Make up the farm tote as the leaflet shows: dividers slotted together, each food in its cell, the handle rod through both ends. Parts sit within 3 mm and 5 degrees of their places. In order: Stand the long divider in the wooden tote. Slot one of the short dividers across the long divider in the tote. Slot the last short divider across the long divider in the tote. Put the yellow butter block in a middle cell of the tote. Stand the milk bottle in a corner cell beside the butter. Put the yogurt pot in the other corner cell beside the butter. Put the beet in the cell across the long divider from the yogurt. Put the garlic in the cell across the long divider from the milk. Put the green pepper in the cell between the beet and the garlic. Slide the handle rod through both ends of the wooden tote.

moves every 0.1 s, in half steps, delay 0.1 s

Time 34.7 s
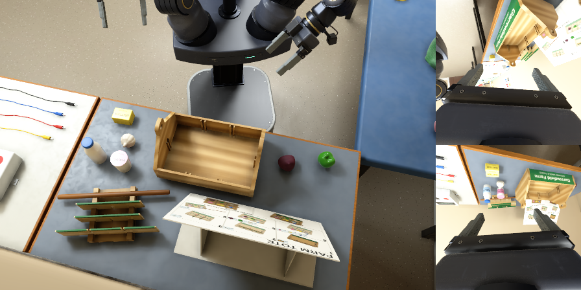C564 R424697447505567426600500506110e462655557 L534701414431564466516467407110e585634506

hold
R500496500 L500496500
R500484500e500484500 L500484500e500484500
R500468500e500468500 L500468500e500466500
R499456502e500458500 L500456500e500458500
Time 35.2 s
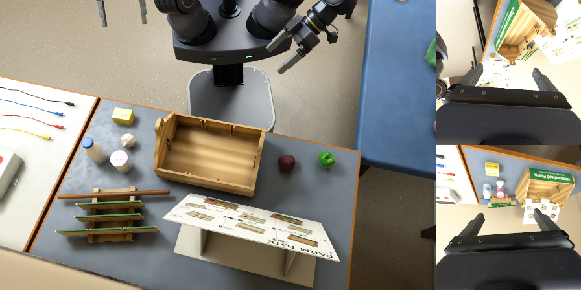C564 R424694447505567426600500506110e462654557 L534698414431564466516467407110e585633506

R499448502e502458499 L499448502e501458504
R500448500e502458499 L500448500e501458504
R500456500e500458500 L500456500e500458500
R500460500e500458500 L500460500e500458500
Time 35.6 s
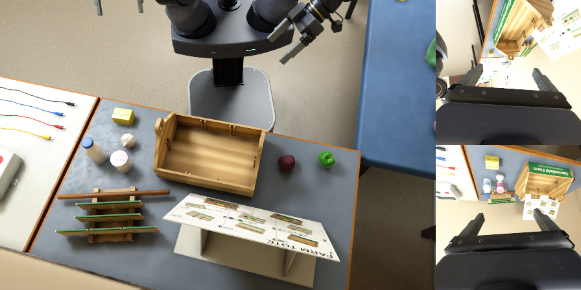C564 R424683447505568426600500506110e462644556 L535688414431564466516467407110e585624507

R498462499e500458500 L500460500e500458500
R498458499e500458500 L500458500e500458500
R500460500e499460502 L498460501e500460500
R500460500e499460502 L499460502e500458500
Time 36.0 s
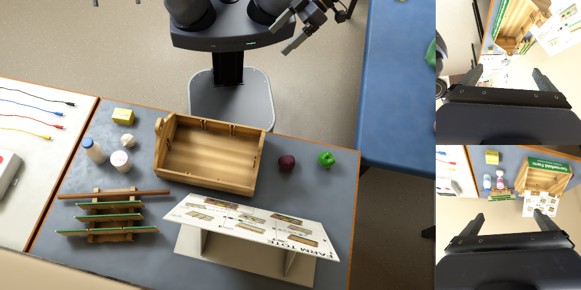C564 R424673447505568426600500506110e462633556 L534677414431564466516467407110e585613507

R499470502e498460501 L500470500e499458496
R499482502e498472501 L500482500e500470494
hold
hold
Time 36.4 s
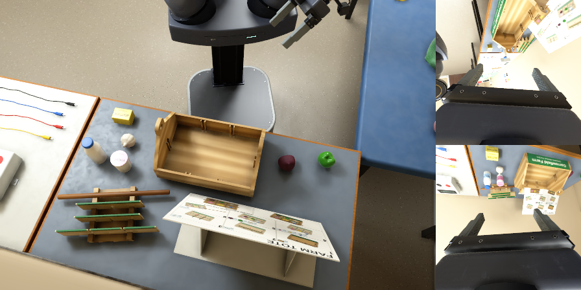C564 R424669447505568426600500506110e462627557 L534673414431564466516467407110e585607506

hold
R500498500
hold
B504500499
B515499495
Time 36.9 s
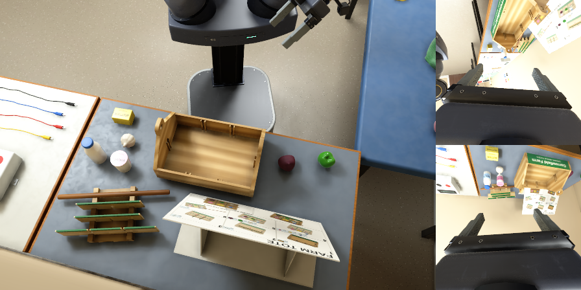C564 R424669447505567426600500506110e462627557 L535673414431564466516467407110e585607506

B529497489
B542496485
B552496482
B557495480
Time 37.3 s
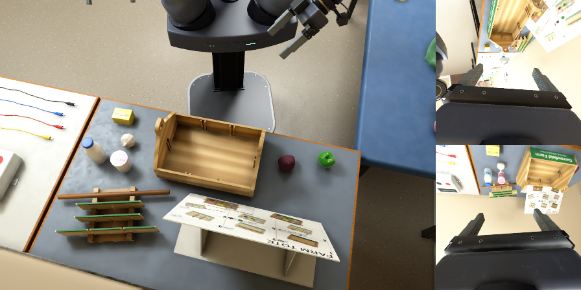C564 R422669439502567426600500503110e463627546 L531673402430564468513467407110e584607492

B559494479
B556495480
B552495481
B541496485
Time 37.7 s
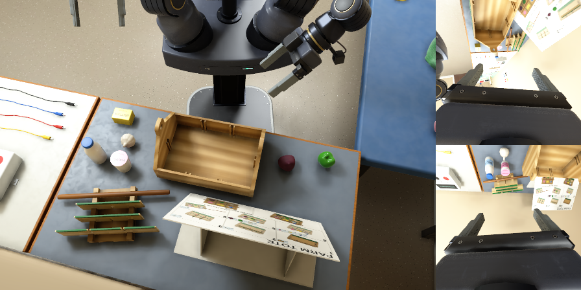C564 R417669418498567426600500497110e465627524 L524673375428564472507467406110e582607462

B529497489
B515499494
hold
hold
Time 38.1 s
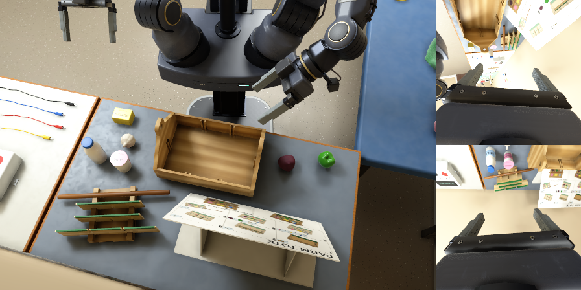C564 R413670407495568427600500494110e465628512 L519674360427564475504468405110e580607446

hold
hold
hold
hold
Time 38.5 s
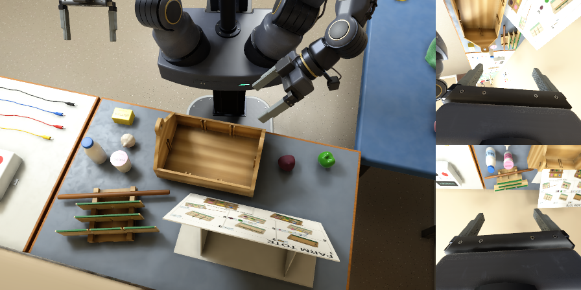C564 R413669408495568426600500494110e465627512 L519673361427564475504467406110e580607446

hold
R500512494501496502460 L506514502501502498471
R500528485505490505460 L514532502504502495500
R499548473510484509460 L525556501505504489500
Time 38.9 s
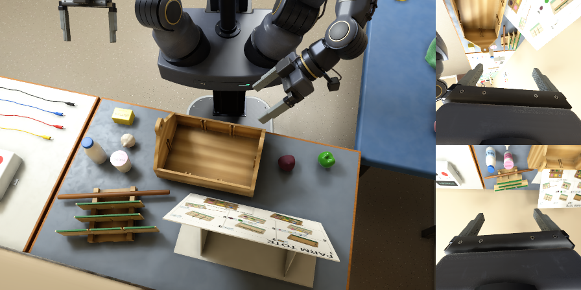C564 R413670407496568427600501495110e464627511 L520675361427564475503467405110e580607445

R498564464515478514500 L535576500509506484500
R500576456516476517460 L542590499509508482500
R500580454516474517460 L546596500509508482500
R500580456517472515460 L545596502509508482500
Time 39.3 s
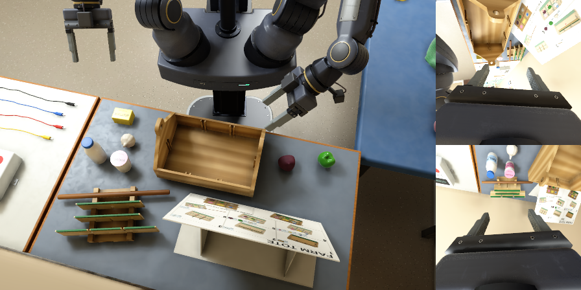C564 R413684400500574433599510511079e451619504 L527690361433572482496473404081e579607437

R498580456516472517460 L545596504510508480500
R498580456516474517471 L547596503510508480500
R499578458516474517500 L547594503509508482500
R499578458516474517500 L547594503509508482500
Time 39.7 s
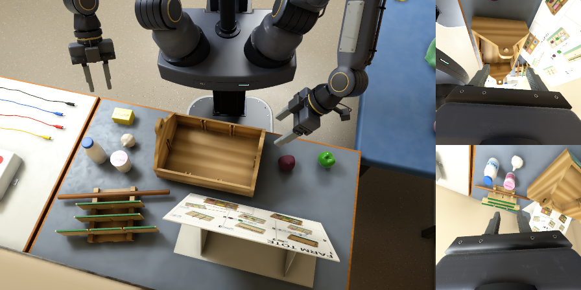C564 R413702390503582444593519533029e434609484 L536711362443582492487481403081e577610423

R499578458518474517500 L547594503510508480500
R496570453516472517500 L547594503510508480500
R498558448516472517500 L545592504510508480500
R497538437516474517500 L543586504509506482500
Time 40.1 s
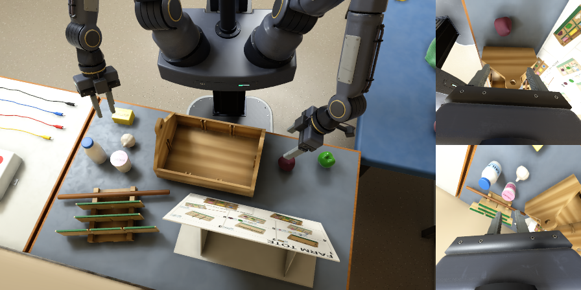C564 R412718379503589455581524554028e423607456 L547732362455589501479491403081e576617407

R496518426516474517500 L541580503507506483500
R495506420516474517500 L529564502505506489500
R496500418516474517500 L516544502
R494498419517474515500 L508524502501500496500
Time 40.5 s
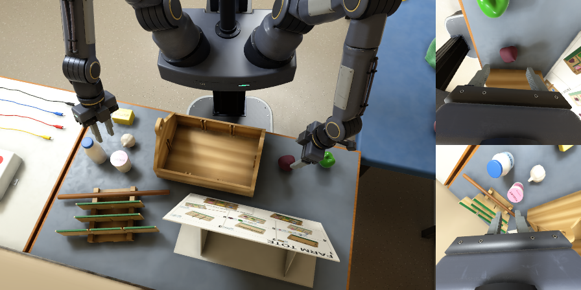C564 R412724363499595468565525572028e420610434 L555750362466593509473499404081e575626394

R494498417515474514500 L503510503
R495502415514472516500 L499502502
R497504416516472517500
R493514421516474517500
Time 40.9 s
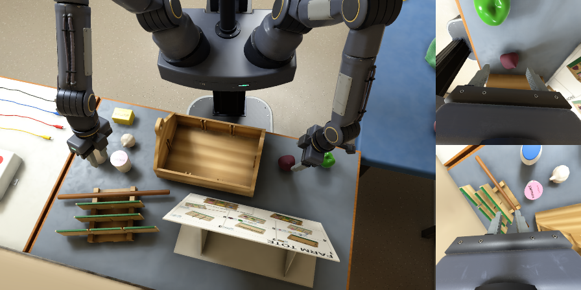C564 R410724345493597479545522586028e422616416 L556753362467594510473500404081e574628392

R495524422516474517500
R494534426514474516500
R493540428514474516500
R493542429514474516500
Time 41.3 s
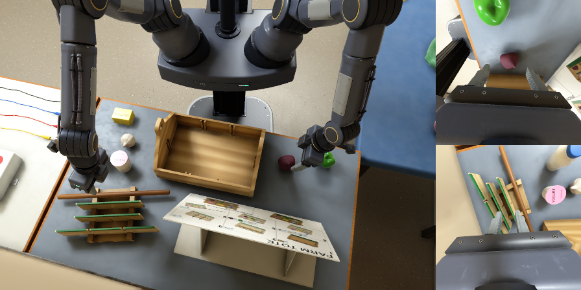C564 R409730327484598489525515596028e426627398 L556753362467594509473500404081e574628392

R495544428514474516500
R494542434515476514500
R493540438513476514500
R495532457507484510500
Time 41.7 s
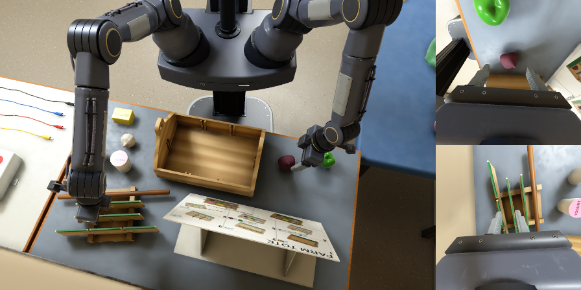C564 R408740311474597497504504600028e430645382 L556753362467594509473500404081e574628392

R498526477504490507500
R496516491
R499508498
R499502502
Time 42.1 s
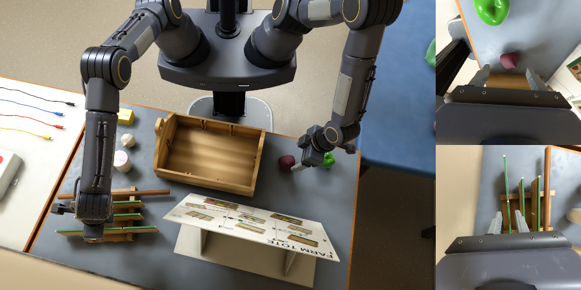C564 R407746305469595499495500600028e433656376 L556753362467594509473500404081e574628392

hold
hold
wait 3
R501498504 L499498504
hold
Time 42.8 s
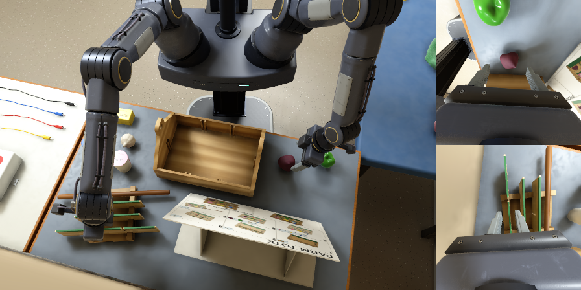C564 R407746305469595499495500600028e433656376 L555753362467594510473500404081e574628392

hold
R499496502
hold
R499500502
R499508502
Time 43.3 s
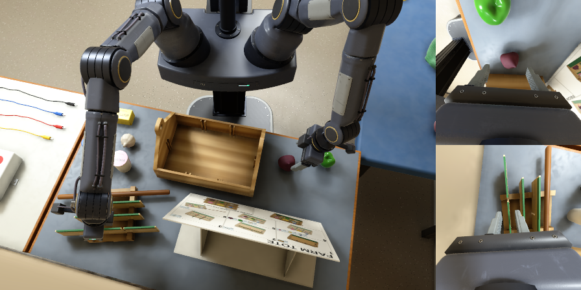C564 R407746305469595499495500600028e433656376 L555753362467594510473500404081e574628392

R499518504
R499532504
R499544504
R499542502500502500500
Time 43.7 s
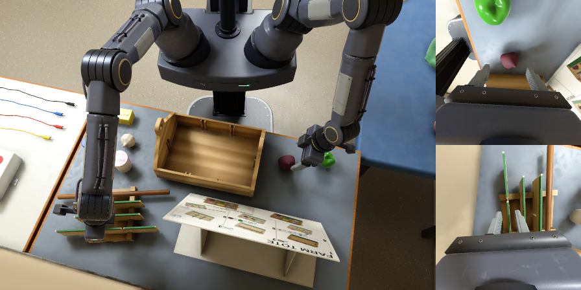C564 R407752305469595499495500600028e433660375 L555753362467594510473500404081e574628392

R499532502
R501520502
R501510502
hold
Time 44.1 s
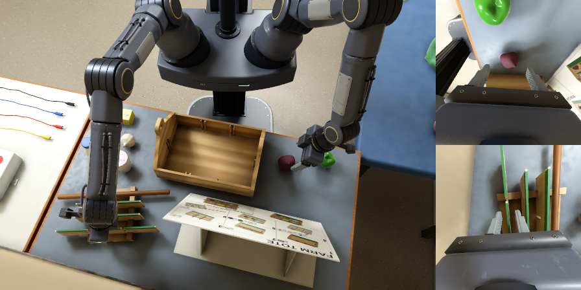C564 R407758305469595499496500600028e433663373 L555753362467594510473500404081e574628392

R499500502
R499498502500500500471
hold
hold
hold
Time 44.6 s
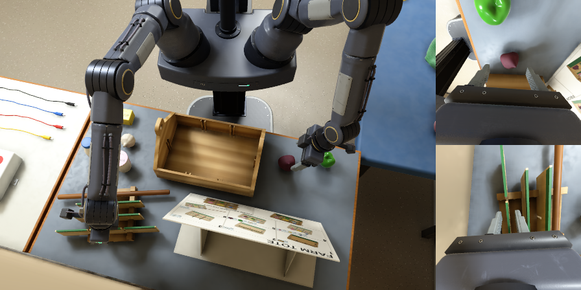C564 R407759305469595499496500600027e433663373 L555753362467594510473500404081e574628392

hold
hold
hold
hold
R499488502
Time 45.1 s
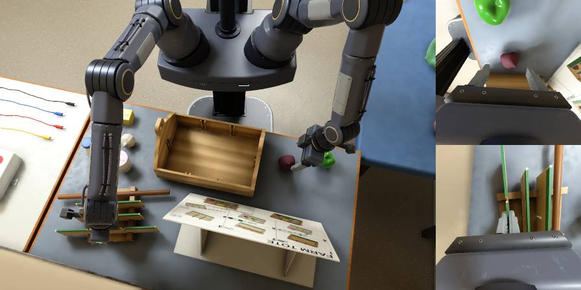C564 R407759305469595499496500600003e433663373 L555753362467594510473500404081e574628392

R501476502
R503456505
R504440507
R513424514500498500500
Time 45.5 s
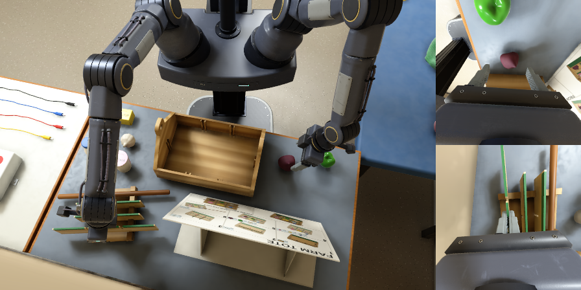C564 R407752305469595499496500600003e433660374 L555753362467594510473500404081e574628392

R523414521500496500500
R534410528500494500500
R540410536
R550426545500496500500
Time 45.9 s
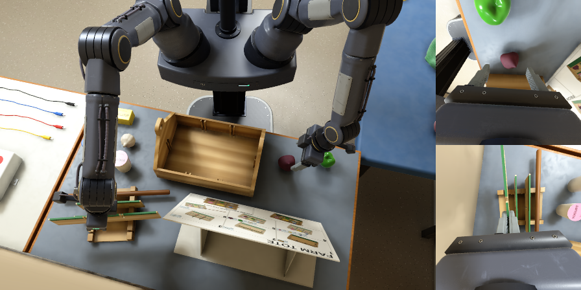C564 R413734310469595497493500600003e435645381 L555753362467594510473500404081e574628392

R562450555502494501500
R572476562502494501500
R579492566501494498500
R584498571501494498500
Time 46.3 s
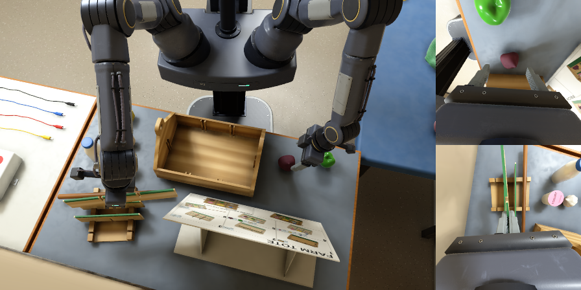C564 R427725322469595496489500599003e440630390 L555753362467594510473500404081e574628392

R582498571500496500500e524464534
R582498571500496500500
R584498571500496500500
R582498571502494501500
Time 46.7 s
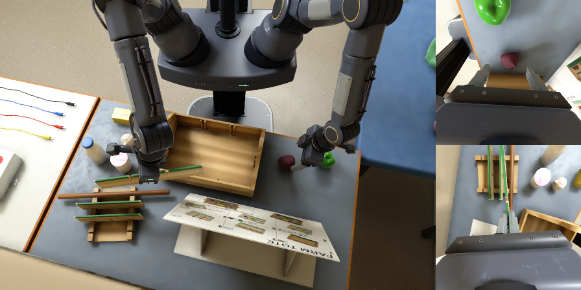C564 R445725337469595495485501599003e446621399 L555753362467594510473500404081e574628392

R584500571502494499500
R584500571501494498500
R583498573500494500500
R581498573500496500500
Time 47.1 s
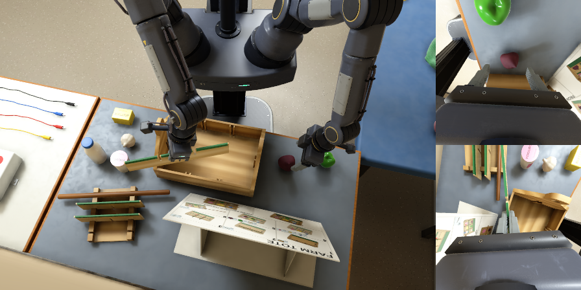C564 R463725352470595494480500598003e454616406 L556753362467594510473500404081e574628392

R584500571500496500500
R574508562501500498500
R556518551502506499500
R532536534502514501500
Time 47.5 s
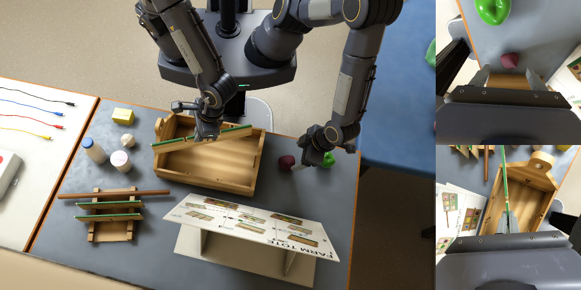C564 R482727367470595494480500598003e464614411 L556753362467594510473500404081e574628392

R512546516500520500500
R502546507499522498500e523524471
R498538506499520498500e515522475
R499526504500514500500e511516482
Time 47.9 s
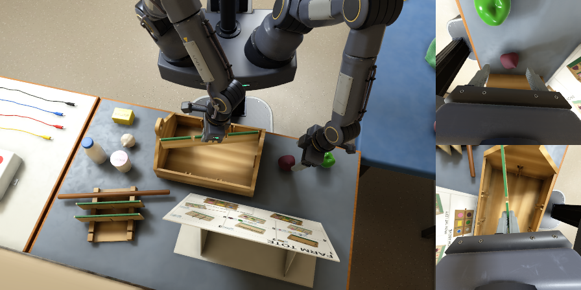C564 R483735369469595498494500600003e469617408 L556753362467594510473500404081e574628392

R498512501500506500500
R498504501500502500500
hold
hold
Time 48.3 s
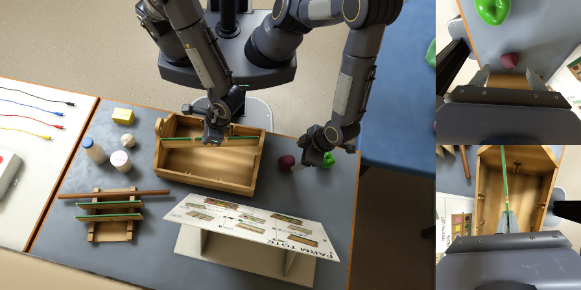C564 R483738369469595500499500600003e471619405 L556753362467594510473500404081e574628392

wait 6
R499500504498504499500
R499502504498510499500
R499504504500516500500
R499508504500520500500
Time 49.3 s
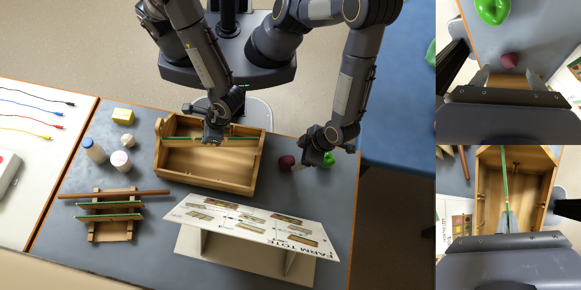C564 R483739370469595500502501600003e472620405 L556753362467594510473500404081e574628392

R498508506500522500500
R498506506500520500500
R499506504500516500500
R499504502501510498500
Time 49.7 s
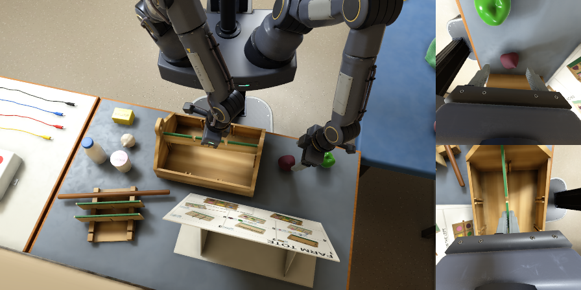C564 R483740370469595505518500598003e473621404 L556753362467594510473500404081e574628392

hold
R499498502498500499500
hold
hold
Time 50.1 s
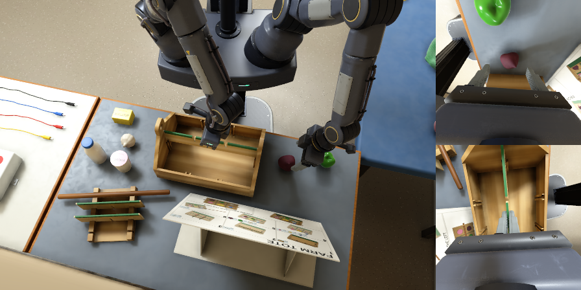C564 R483741370470595506522500598003e473622403 L556753362467594510473500404081e574628392

hold
hold
R498500501
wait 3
R497500503
R497502503
R498506501
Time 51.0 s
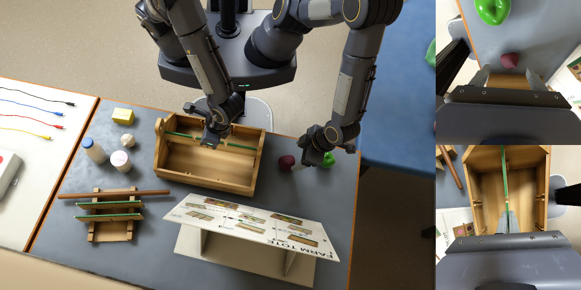C564 R483741370470595506522501598003e473622403 L556753362467594510473500404081e574628392

R499508502
R499508502
R499506502
R498508501
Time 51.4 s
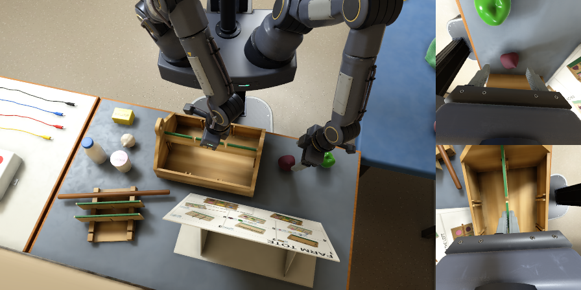C564 R483743370470595506522501598003e474622402 L556753362467594510473500404081e574628392

R498508501
R499506502
R499506502
hold
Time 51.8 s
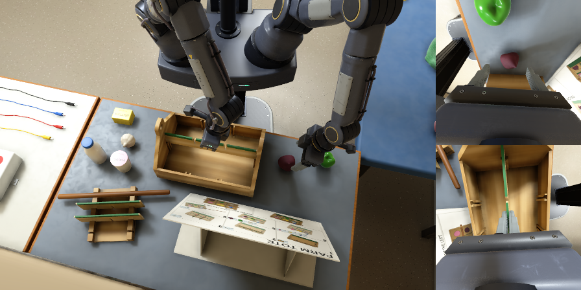C564 R483745370470595506522501598003e475624401 L556753362467594510473500404081e574628392

R498502501
hold
hold
hold
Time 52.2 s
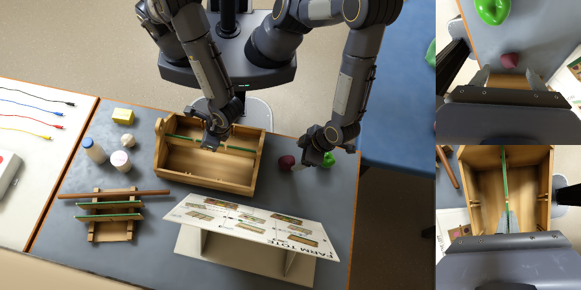C564 R483746370470595506522501598003e475624401 L556753362467594510473500404081e574628392

R499506502502500501500
R499516502
R499526502
R497532503
R497534503
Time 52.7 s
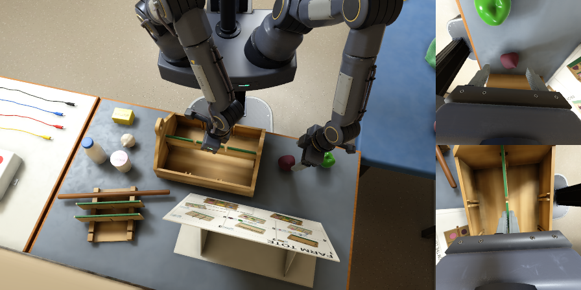C564 R483749370469595507522500598003e477626399 L556753362467594510473500404081e574628392

R499534502
R499528502
R499520502
R498514501
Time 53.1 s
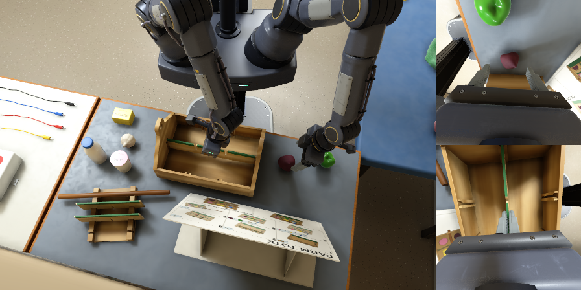C564 R483757370469595507522500598003e481631396 L556753362467594510473500404081e574628392

R498510501
hold
hold
R498498501
